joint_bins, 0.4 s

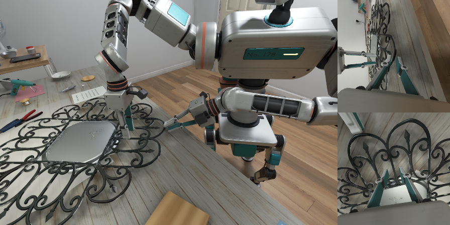R joints 11 128 -7 109 139 -69 119, 523 -540 69, 4 -1 -100, 100 6 4, 36. L joints 96 -14 -91 86 -138 41 -78, 445 -394 40, 5 -86 -50, -2 50 -86, 16. Torso joints 127. Camera 962 -273 479, -80 -19 -57, -19 98 -6

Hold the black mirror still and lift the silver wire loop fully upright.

177 131 78 144 103 156 152 64 121 122 132 118 131 129 115 1 128
